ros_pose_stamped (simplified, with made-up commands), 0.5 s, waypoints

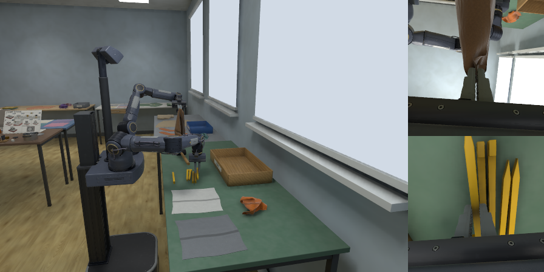R 533 -87 46, 0 0 -100, -99 12 0, 11. L 453 243 414, 2 -95 -32, 100 2 0, 2. Base. Camera 312 -1622 688, 17 95 -25, 99 -17 0
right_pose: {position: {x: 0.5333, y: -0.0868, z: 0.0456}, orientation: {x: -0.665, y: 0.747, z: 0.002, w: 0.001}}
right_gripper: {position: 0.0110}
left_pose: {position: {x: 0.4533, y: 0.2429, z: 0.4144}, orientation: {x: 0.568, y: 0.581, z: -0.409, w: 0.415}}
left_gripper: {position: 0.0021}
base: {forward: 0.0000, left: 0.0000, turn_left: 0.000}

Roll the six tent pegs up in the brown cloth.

right_pose: {position: {x: 0.5476, y: -0.0890, z: 0.0161}, orientation: {x: -0.662, y: 0.750, z: 0.000, w: 0.002}}
right_gripper: {position: 0.0000}
left_pose: {position: {x: 0.4535, y: 0.2428, z: 0.4143}, orientation: {x: 0.568, y: 0.581, z: -0.410, w: 0.414}}
left_gripper: {position: 0.0000}
base: {forward: 0.0000, left: -0.0001, turn_left: 0.000}
